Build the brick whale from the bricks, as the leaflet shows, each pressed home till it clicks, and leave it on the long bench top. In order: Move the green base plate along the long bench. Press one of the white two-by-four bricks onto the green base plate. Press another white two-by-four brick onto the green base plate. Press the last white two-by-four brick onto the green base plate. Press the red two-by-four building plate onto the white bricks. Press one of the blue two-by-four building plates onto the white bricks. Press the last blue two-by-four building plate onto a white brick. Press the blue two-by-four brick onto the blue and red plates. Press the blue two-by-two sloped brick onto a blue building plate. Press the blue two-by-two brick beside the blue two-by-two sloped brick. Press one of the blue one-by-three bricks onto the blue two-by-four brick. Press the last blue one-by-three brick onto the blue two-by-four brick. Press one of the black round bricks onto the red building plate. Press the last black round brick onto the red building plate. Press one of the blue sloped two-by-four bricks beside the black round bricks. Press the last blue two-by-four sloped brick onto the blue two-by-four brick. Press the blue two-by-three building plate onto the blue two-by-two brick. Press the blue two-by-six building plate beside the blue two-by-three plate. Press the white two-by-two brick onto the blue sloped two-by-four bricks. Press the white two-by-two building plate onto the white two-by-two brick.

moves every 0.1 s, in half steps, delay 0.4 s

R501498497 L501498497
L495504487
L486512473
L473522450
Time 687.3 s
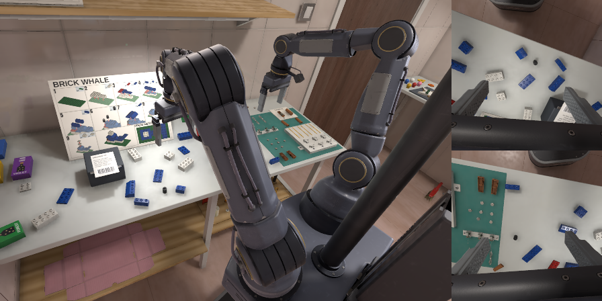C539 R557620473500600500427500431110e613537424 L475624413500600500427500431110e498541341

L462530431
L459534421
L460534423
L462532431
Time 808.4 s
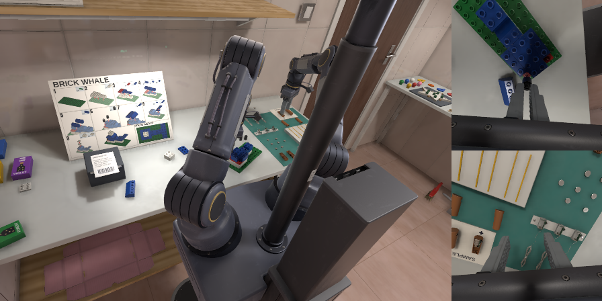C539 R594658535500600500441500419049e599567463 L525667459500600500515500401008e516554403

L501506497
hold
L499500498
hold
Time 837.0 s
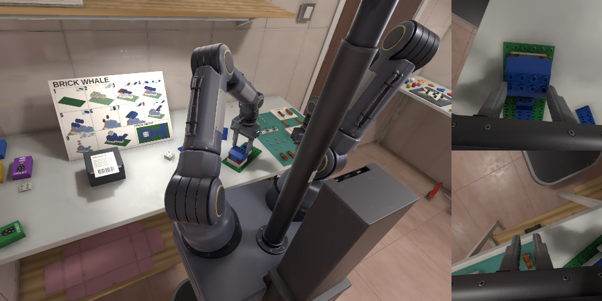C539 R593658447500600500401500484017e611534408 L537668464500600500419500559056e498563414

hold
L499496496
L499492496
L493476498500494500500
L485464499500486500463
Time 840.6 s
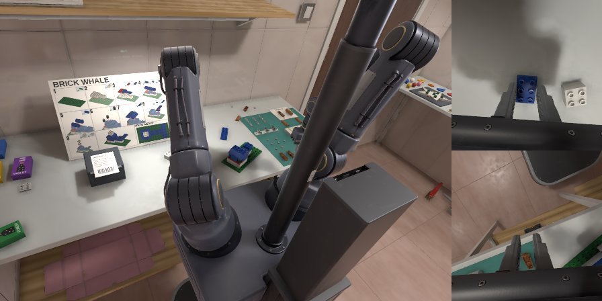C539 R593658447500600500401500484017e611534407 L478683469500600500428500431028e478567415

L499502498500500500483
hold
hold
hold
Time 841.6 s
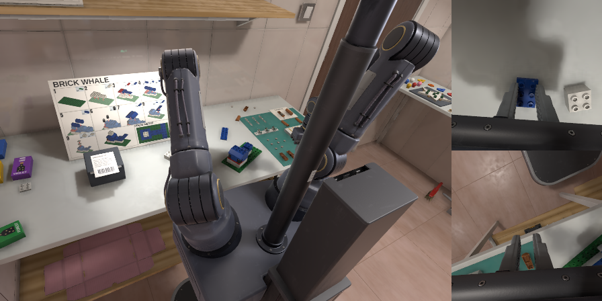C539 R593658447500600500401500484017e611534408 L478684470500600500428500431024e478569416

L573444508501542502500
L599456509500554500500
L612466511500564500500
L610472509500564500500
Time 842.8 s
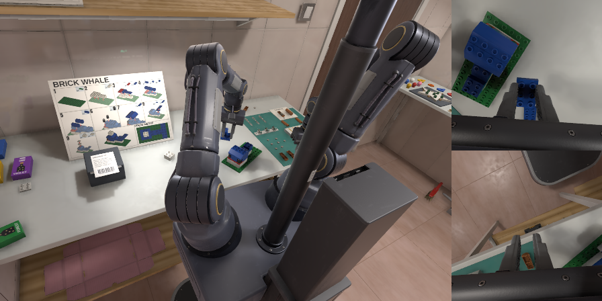C539 R593658447500600500401500484017e611534408 L527662475500600500403500525024e497563415

L533532503500520500500
L513530500502510499500
L501518497502504499500
L499508498
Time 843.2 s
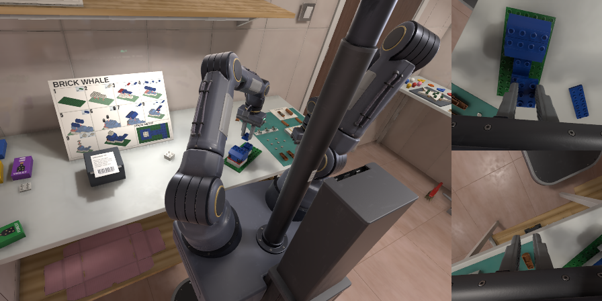C539 R593658447500600500401500484017e611534407 L545663477500600500416500554024e506570418

hold
hold
hold
L497504497
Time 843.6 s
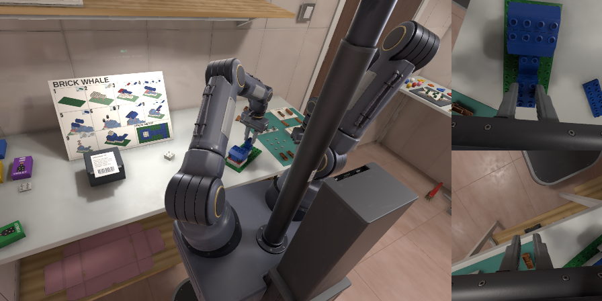C539 R593658447500600500401500484017e611534407 L547668477500600500419500559024e508573420

L497508497
L497510499
L499510498
L499510498
L499508496
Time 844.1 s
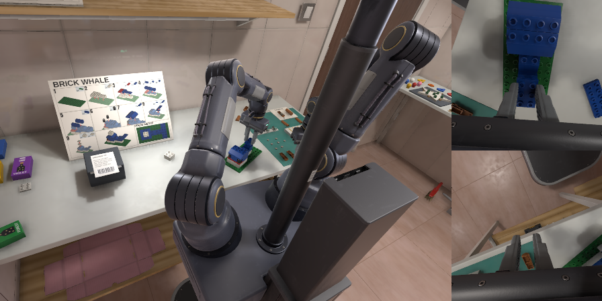C539 R593658447500600500401500484017e611534407 L547669477500600500419500559024e508573420

L499512496
L499516496
L499518496
L499518496
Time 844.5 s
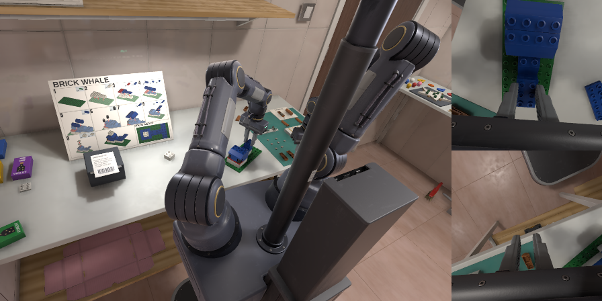C539 R593658447500600500401500484017e611534408 L547670477500600500419500558024e508574420

hold
hold
L499508496500500500510
L499498496500500500509
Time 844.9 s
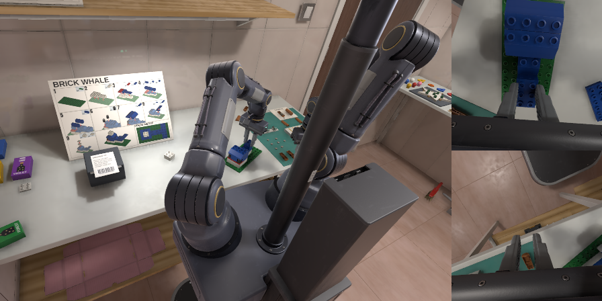C539 R593658447500600500401500484017e611534408 L547671477500600500419500558024e508575421

L499496496
hold
L499494498
L499490498
L497474497
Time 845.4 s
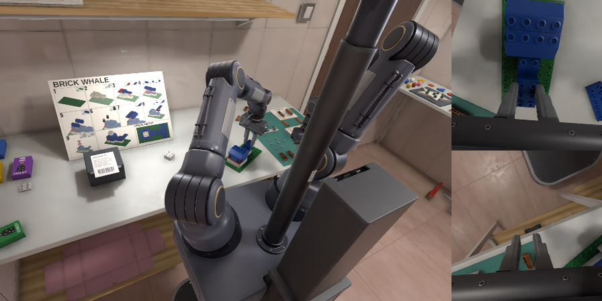C539 R593658447500600500401500484017e611534408 L547671477500600500419500558025e508574420

L487456494500500500495
L466450489500498500500
R497498499500500500540 L441458485e449464482
R484492510500496500540 L413482476500496500500
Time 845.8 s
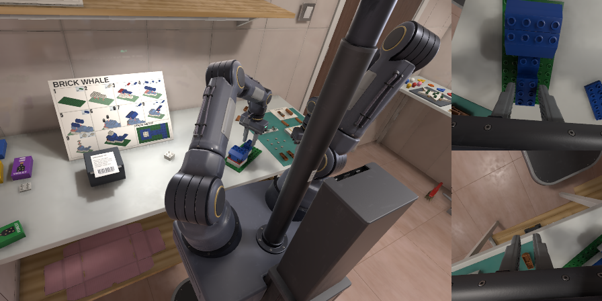C539 R593658447500600500401500484017e611534407 L546669477500600500419500558033e508573420

R468488524500488500540 L390504472500496500500
R444496544500478500540 L377518470500494500500
R423508564500468500540 L372524470500494500500
R407516578502456499540 L374528469498494501500
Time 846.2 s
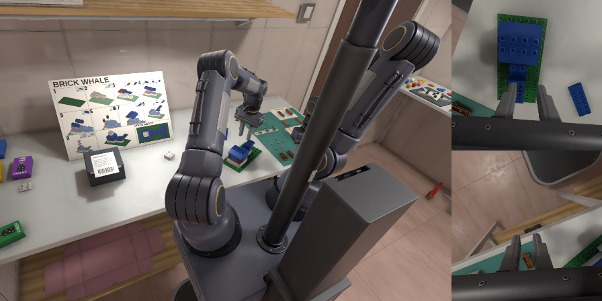C539 R592658448500600500402500483017e611534408 L535661475500600500418500557028e498565416

R401520585502448499540 L376528468498494501500
R397522586501444502530 L376526468500494500500
R395522587501442502500 L373528467500494500500
R399522585501440502500 L382526468500494500500
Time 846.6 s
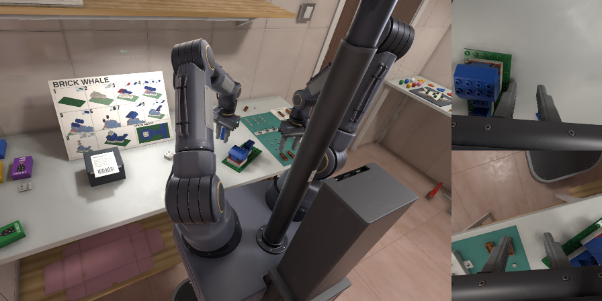C539 R577659461501600500408500461063e597535422 L509666469500600500416500554028e482561411

R397522586501438502500 L387524470500494500500
R399522585501440502500 L406520476
R398522588503440501500 L420516480500498500500
R403520584502446499500 L443512484
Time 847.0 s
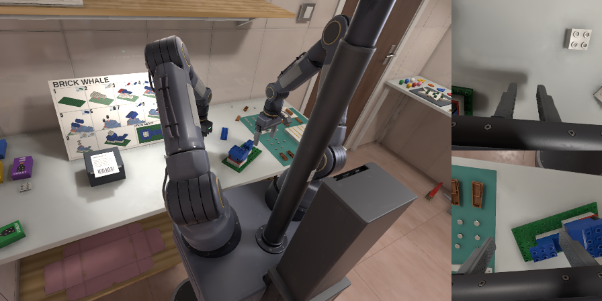C539 R555664479500600500432500427093e581542440 L483672462500600500413500550028e468561406

R411520577502454499500 L462508488501498502500
R423522568501464502500 L478504493
R439524556501472502500 L492500496
R459526538503480501500 L499498498
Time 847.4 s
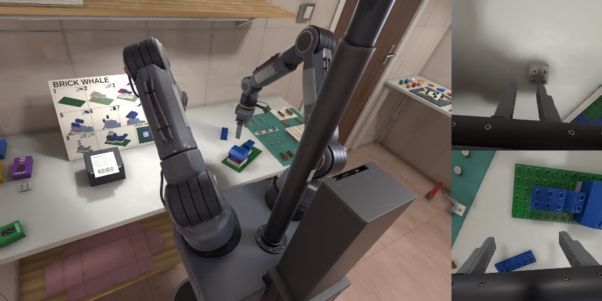C539 R534669497500600500468500405093e570555453 L466676458501600500412501548028e459562402

R476524521503488501500
R489516510502494499500
R497508503
hold
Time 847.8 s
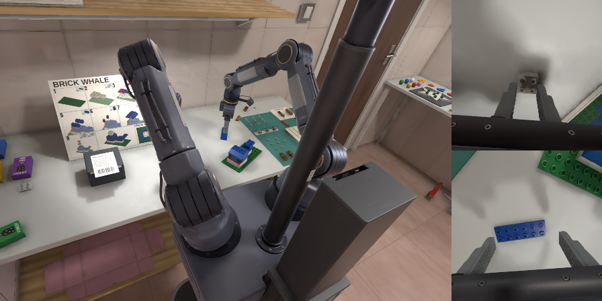C539 R520674509500600499490499401093e562568461 L463677457500600500412500548028e458562401

hold
hold
R500498500
hold
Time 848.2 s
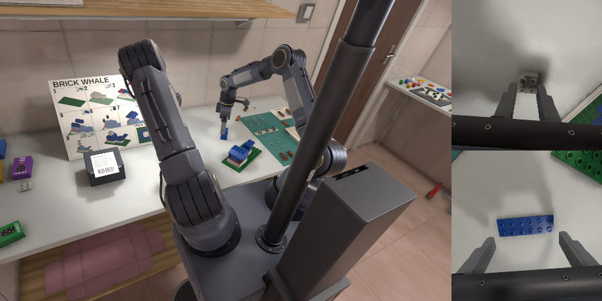C539 R519677510501600500492500400093e560571463 L463676457500600500412500548028e458562401

hold
R501498497 L502500499
hold
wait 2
R501506497
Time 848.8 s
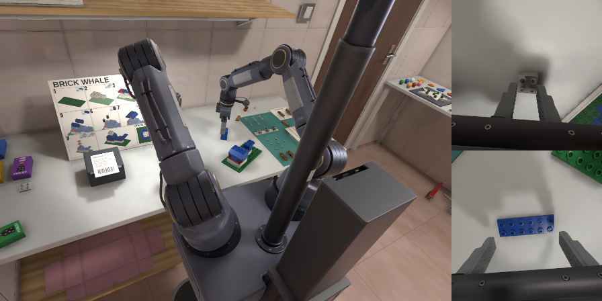C539 R519676510500600500492500400093e560571463 L463677457500600500412500548028e458562402

R502516499
R502524499
R500526500
R499522498
R501518497
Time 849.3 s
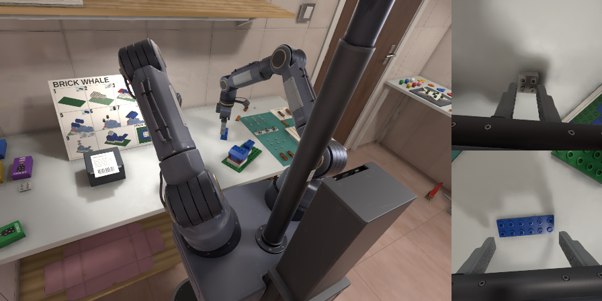C539 R519679511501600500492500400093e560572463 L463677457500600500412500548028e458563402

R502512499
R501508497
hold
R499502498500500500482
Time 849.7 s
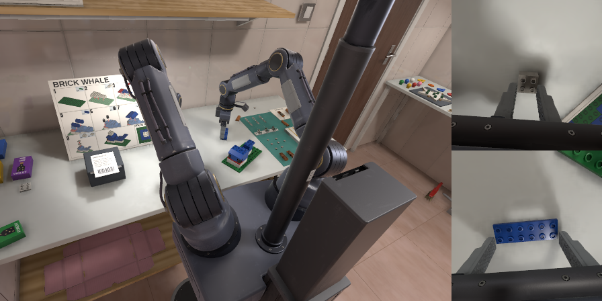C539 R519683511500600500492500400093e559575464 L463677457500600500412500548028e458563402

hold
hold
R501502497
hold
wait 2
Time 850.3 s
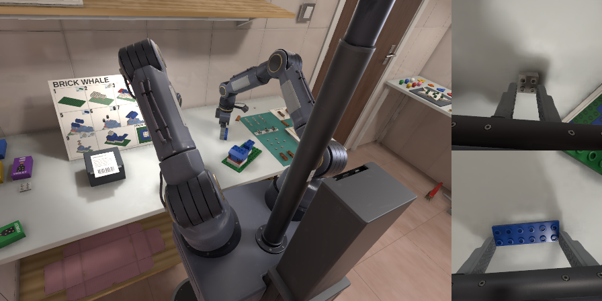C539 R519684511500600500492500400092e558575465 L464677457500600500412500548028e458563402

hold
R501488497
R503470497500498500500
R507448491501490502500
R515438484500478500500
R533440467500464500500
R549448453500452500500
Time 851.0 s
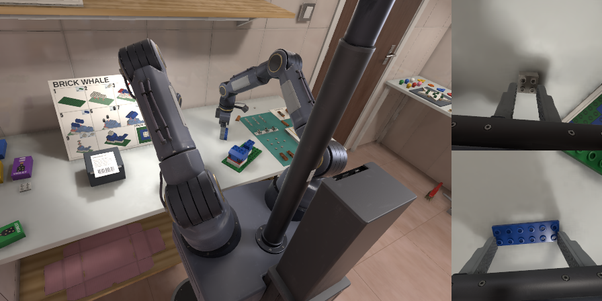C539 R519683511500600500492500400088e559574464 L463677457500600500412500548028e458563402

R559458445500444500500
R562466442499440498500
R563472439499440498500
R563476439500442500500
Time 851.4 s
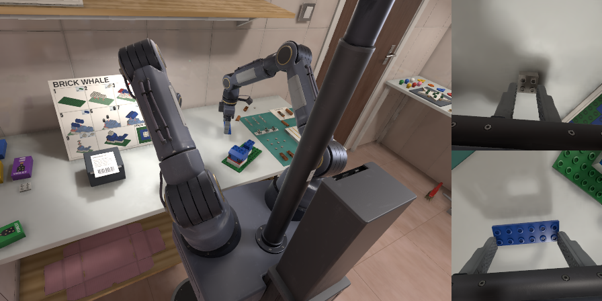C539 R525670505500600501517501401088e568562459 L463677457500600500412500548028e458563402

R558480443500446500500
R557484445499452498500
R549496453497462499500
R538510463498472501500
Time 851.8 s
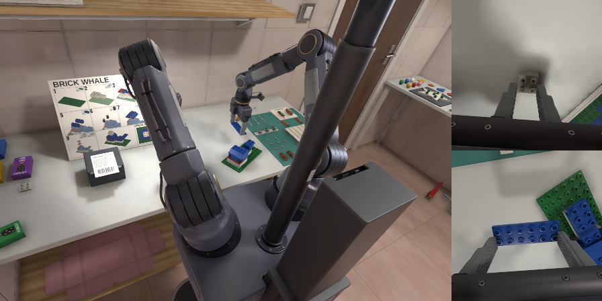C539 R538664493500600501556501417088e581552453 L464677457500600500412500548028e458563402

R523520475500480500500
R510522488500490500500
R502516495500496500500
R502506499
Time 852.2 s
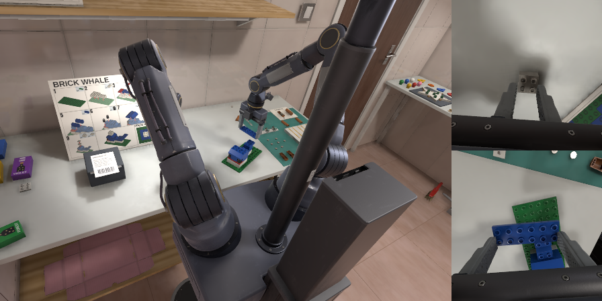C539 R548663483500600500578500437088e590548448 L464677457500600500412500548028e458563402

hold
hold
hold
R502504499 L497506499
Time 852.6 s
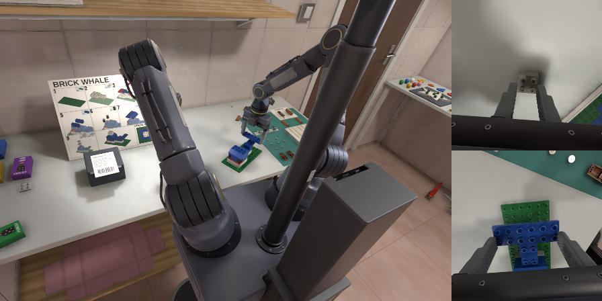C539 R550666482500600500581500441088e590549449 L463677457500600500412500548028e458563402

R502508499 L497514499
R500510500 L497518499
R499510498 L499516498
R499508498 L499512498
R501506497 L501508497500500500483
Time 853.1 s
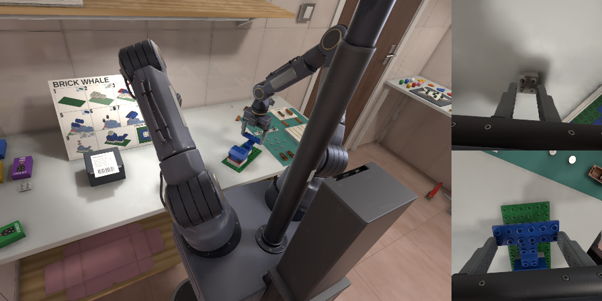C539 R550667482500600500581500441088e590549449 L463678457500600500412500548028e458564402

R501506497 L499504498
R501510497
R501510497
R501510497
